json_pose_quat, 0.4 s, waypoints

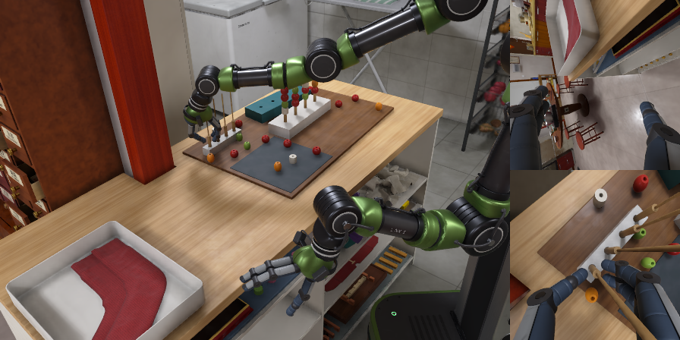R 784 -364 75, -16 -29 -94, -96 -16 21, 19, tips 0 -19 146, 12 17 146, -12 17 146. L 593 353 103, 78 20 -60, -58 -15 -80, 126, tips 0 75 145, 12 -74 147, -12 -74 147. Base. Camera 581 1011 861, 3 -83 -56, -100 0 -6
{"right": {"position": [0.784, -0.364, 0.075], "rotation": [0.165, 0.761, -0.627, 0.033], "gripper": 0.019, "thumb": [0.000, -0.019, 0.146], "index": [0.012, 0.017, 0.146], "middle": [-0.012, 0.017, 0.146]}, "left": {"position": [0.593, 0.353, 0.103], "rotation": [0.354, -0.706, 0.548, -0.276], "gripper": 0.126, "thumb": [0.000, 0.075, 0.145], "index": [0.012, -0.074, 0.147], "middle": [-0.012, -0.074, 0.147]}, "base": [0.000, 0.000, 0.000]}

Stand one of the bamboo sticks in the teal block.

{"right": {"position": [0.784, -0.364, 0.076], "gripper": 0.009, "thumb": [0.000, -0.013, 0.145], "index": [0.012, 0.013, 0.146], "middle": [-0.012, 0.013, 0.146]}}
